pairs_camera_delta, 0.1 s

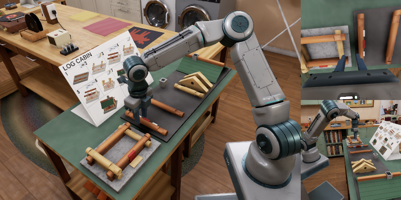R -37 68 881, 5 76 65, 61 -54 59, 33. Camera 721, -6 -77 -64

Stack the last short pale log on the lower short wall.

position x=+37 y=-27 z=+34 rotation rx=+0.0 ry=+0.2 rz=-0.2
